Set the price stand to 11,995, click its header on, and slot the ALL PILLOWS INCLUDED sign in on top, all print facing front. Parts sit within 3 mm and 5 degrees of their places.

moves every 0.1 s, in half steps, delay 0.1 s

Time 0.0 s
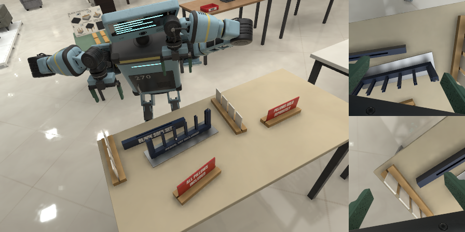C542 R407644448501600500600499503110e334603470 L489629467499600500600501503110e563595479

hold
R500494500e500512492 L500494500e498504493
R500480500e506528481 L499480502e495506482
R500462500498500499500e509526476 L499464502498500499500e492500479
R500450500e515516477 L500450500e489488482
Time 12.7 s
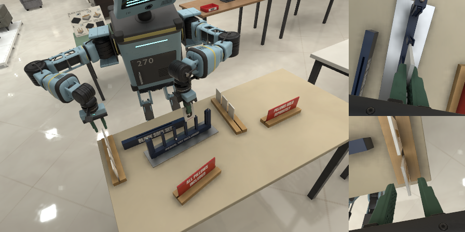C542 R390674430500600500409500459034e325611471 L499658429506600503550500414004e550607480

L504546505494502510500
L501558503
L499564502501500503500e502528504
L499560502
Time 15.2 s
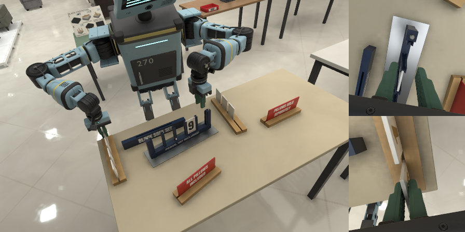C542 R390687430500600500409500459005e326614470 L516656439500600499550499413028e570608493

L604490560503500499500e568494590
L604488560e560496592
L604490560e552500594
L606490561e545500598
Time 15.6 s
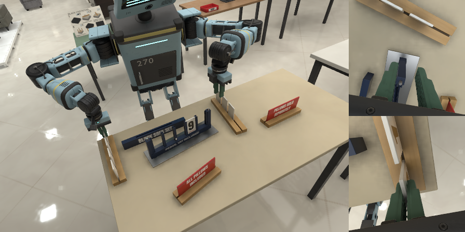C542 R390687430501600500409500459004e326614470 L539654452500600500550499413028e586607513

R500490500 L604494560e536500597
R500476500 L601500558
R498454499 L576510544
R498434499 L542530524
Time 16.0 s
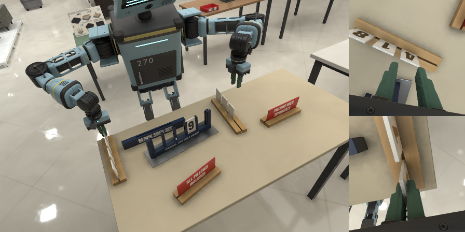C542 R390685430501600500409500459004e326613470 L562652465500600499550499413028e594607535

R503414499 L514528508
R510406499502496501500 L503514502
R538416501500484500500
R577440503498470499500
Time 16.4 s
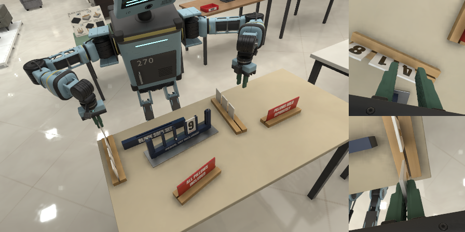C542 R391667430501600500409500458004e325609471 L567657469500600500550500413028e595609540

R605462503498460499500e565478431
R618478503498454499500e580480426 L501500498502500501500
R622486505499452497500e589484429
R622488505498452496500
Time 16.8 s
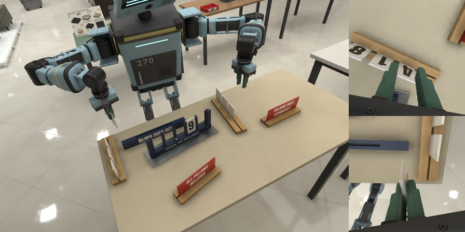C542 R412657431501600499425500434004e338604457 L568657469500600501550500413028e595609540

R622486505498452496500
R622486508498452496500
R623486506498454496500
R622488505499452497500e611488467
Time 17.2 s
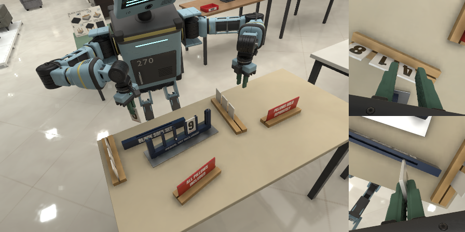C542 R438654432504600498454500411004e360603444 L567657469500600501550501413028e595609540

R619488506500452496500e608488477
R621486507499452495500
R623486506499452495500
R623486506500452496500
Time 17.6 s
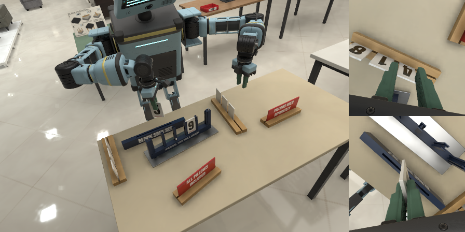C542 R465651434506600500488501401004e385601439 L567657469500600501550501413028e595609540

R621486507500454496500
R621486507500454496500
R619488506500454496500
R617492505500454496500
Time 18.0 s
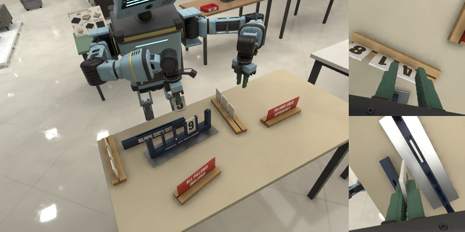C542 R492648436508600503524501403004e411601441 L567657469500600501550500413028e595609540

R590504503499464497500
R552522502499480497500
R517526498499492497500
R502514497
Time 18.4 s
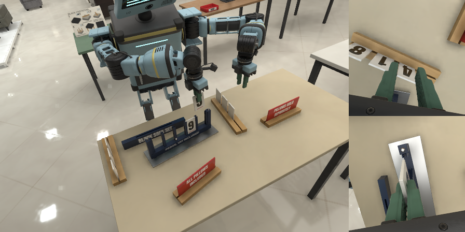C542 R512649437509599506549501413004e431602448 L568657469500600501550501413028e595609540

hold
hold
hold
R501506503497502501500
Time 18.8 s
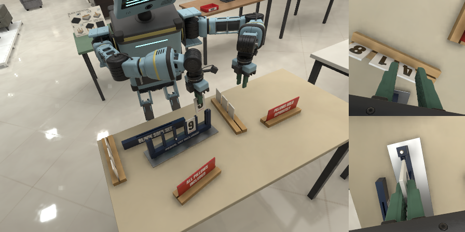C542 R512651437510599506550500413004e431603448 L567657469500600501550500413028e595609540

R500514504
R501518503
R500516500
R497516498
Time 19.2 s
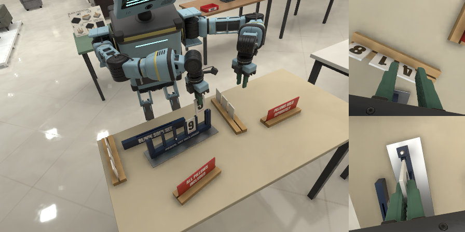C542 R512654437509599505549499413004e431604448 L567657469500600501550500413028e595609540

R495518497
R500524500495500509500 L500500500
R505530503491500516500
R505540503492500514500
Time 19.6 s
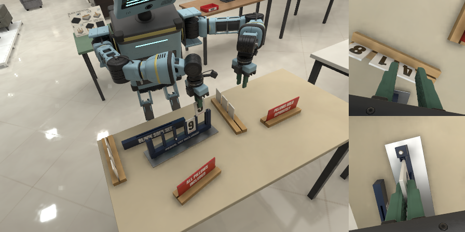C542 R512658437507600504549499413004e432606449 L567657469500600501550500413028e595609540

R502552501495500509500
R500562500
R499564497
R498556499
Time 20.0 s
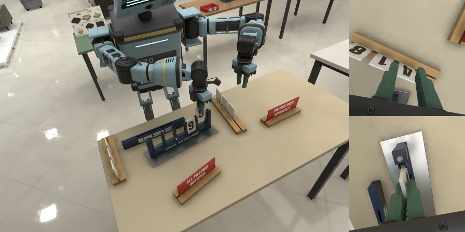C542 R513669438500600500549500413004e437611451 L568657469500600501550501413028e595609540

R498544499
R498530499
R498518499
hold
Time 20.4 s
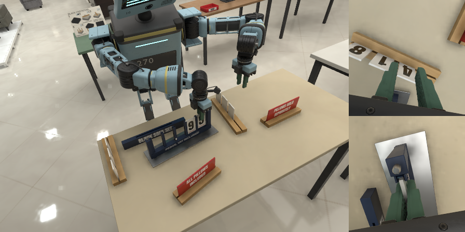C542 R513679438500600500549500413004e437616452 L568657469500600501550500413028e595609540

hold
hold
R498504499500500500524
hold
hold
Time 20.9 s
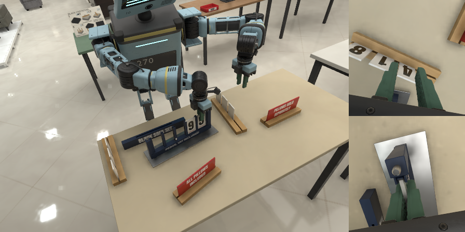C542 R513679437500600500549499413011e437617452 L568657469500600501550501413028e595609540

hold
R502500501
hold
R500490500
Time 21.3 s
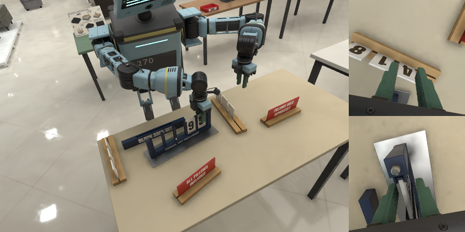C542 R513680437501600500549499413028e437617452 L567657469500600501550501413028e595609540

R500470500
R500444500
R500418500
R481416489500510500500
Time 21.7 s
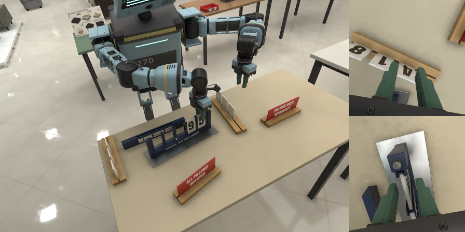C542 R513671437501600500549499413028e436610451 L568657469500600501550501413028e595609540

R448434470499526502500
R417462452500540500506
R402486441500546500500
R394502439502550501500
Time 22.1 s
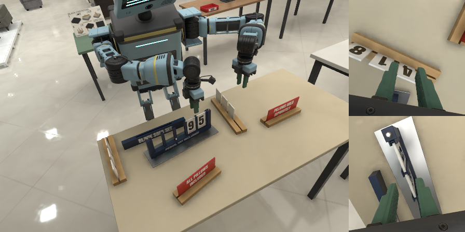C542 R503659432500600499533499406033e426605446 L568657469500600501550500413028e595609540

R394506439502550501500
R394506439500550500500
R394506439500550500500e407496486
R393506441500550500500e413494491
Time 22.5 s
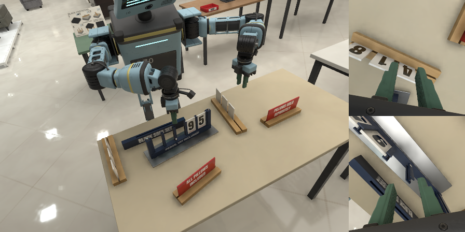C542 R477660417500600499491499400034e400605439 L568657469500600501550500413028e595609540

R396506440500550500500
R396504440500550500500
R394508439502550501500
R394506439502550501500
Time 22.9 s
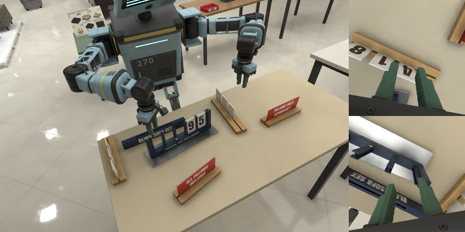C542 R456661405501600499459499409034e386605438 L568657469500600501550500413028e595609540

R394506439500550500500
R394506439499550502500
R394506439499550502500
R401514443500548500500
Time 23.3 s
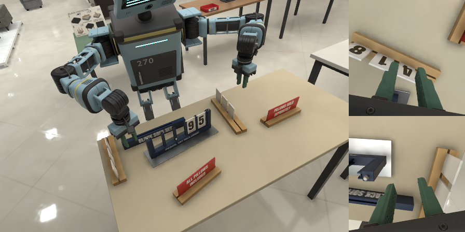C542 R433662392500600500427500431034e373606440 L567657469500600501550500413028e595609540

R410530448500544500500
R434542462500532500500
R467544481499516502500
R491534495
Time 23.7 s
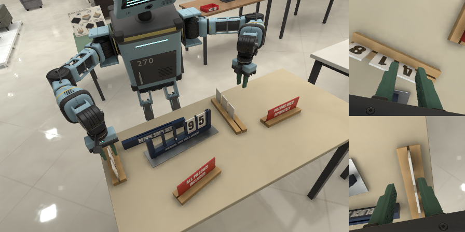C542 R414668381501600500409501458034e366610442 L567657469500600501550500413028e595609540

R500516500
hold
hold
R501516498 L495504501500486500506
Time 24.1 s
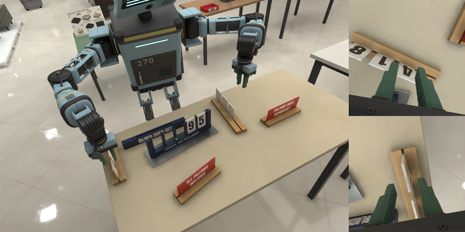C542 R412672380500600500409500459034e366612442 L568657469500600501550500413028e595609540

R501534498 L486508504500470500500
R503552499499500497500e502516501 L475512507500450500500
R501556498 L467516509498434499500
R500548500 L464520511498426499500
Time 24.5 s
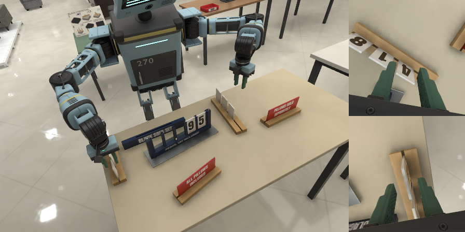C542 R413681380501600499409500459034e368615442 L564659470500600500573500431034e595610540

R502534501500498500466 L461520512500422500500e501500498
R500518500 L461518512499420502500e499498495
R500506500500500500500 L464518511498420499500e500502496
L464522510498422499500
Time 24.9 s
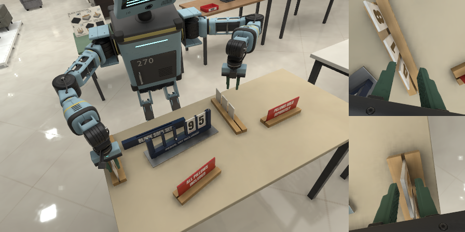C542 R413687380501600500409501459018e368618442 L556663472500600500597500476034e595610539

L466528511500428500500
L475536507499450502500
L486542504499474502500
L496528502
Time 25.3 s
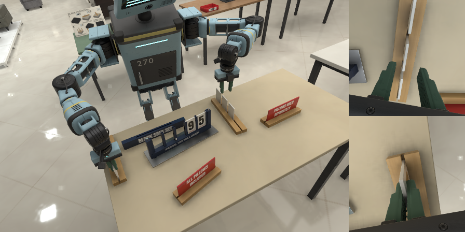C542 R413687380501600499409501459004e368618442 L549670474500600499596500528034e595614537

R500496500
R500484500
R500468500
R500444500
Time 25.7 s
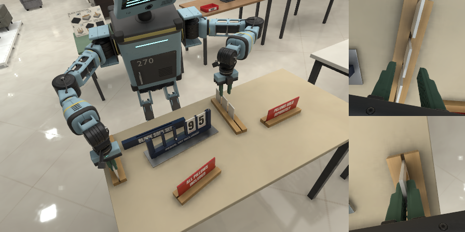C542 R413686380501600499409501459004e368617442 L549673474500600499596500530034e595614537

R500426500
R498410499
R502402501
R512400507500492500500
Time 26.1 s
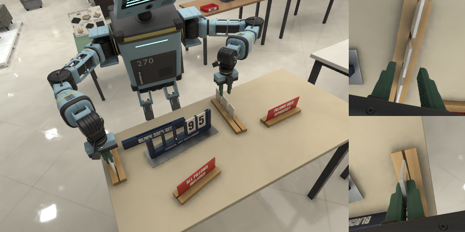C542 R413668380501600499409501459004e366608442 L549673474500600499596500529034e595614537

R528408516500482500500
R559436534498462499500
R589466549498442499500
R602484556497434498500
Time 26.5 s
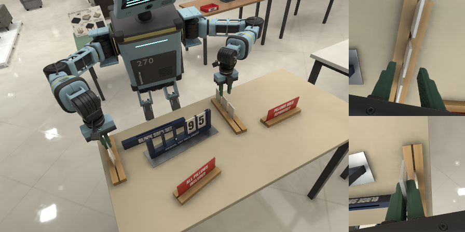C542 R419651384502600499416501445004e367602442 L549673474500600499596500529034e595614537

R604490560498432496500e537490491
R606494561498430496500e543490493
R606494561498430496500
R606494564500432496500
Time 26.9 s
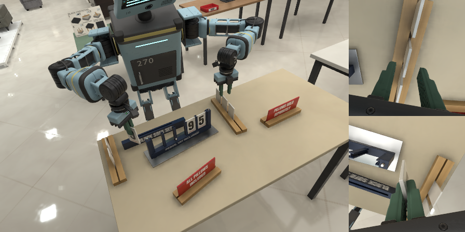C542 R445649398505600497461499408004e379600440 L549672474500600499596500529034e595614537

R605494563500432496500
R606492561500430496500
R606494561500432496500
R601498561501434494500
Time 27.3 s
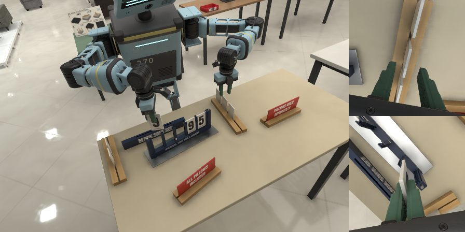C542 R466647410508600500506500400004e390600439 L549673474500600499596500529034e595614537

R594506557501438494500
R561520538501460498500
R528530516500482500500
R507522504501494498500
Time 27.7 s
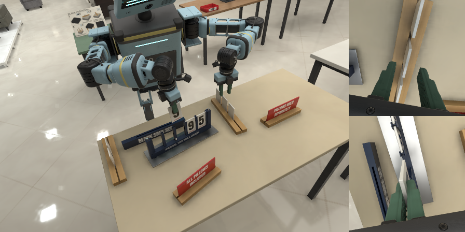C542 R485650422509599504548500412004e406603440 L549673474500600499596500529034e595614537

R500508500
hold
hold
R500510500
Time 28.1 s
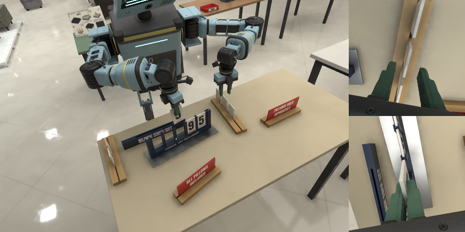C542 R486652422510599505550499413004e406604440 L549673474500600499596500529034e595614537

R500522500
R497524498
R495520497499500502500
R500522500495500509500
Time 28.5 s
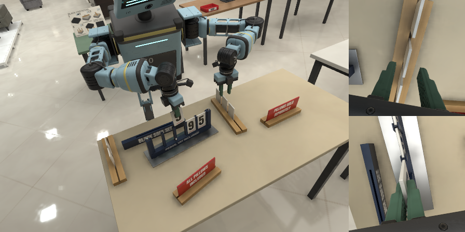C542 R485655422510599505549500413004e406606439 L549673474500600499596500529034e595614537

R505530503491500516500
R505542503492500514500
R502552501496500507500
R500560500
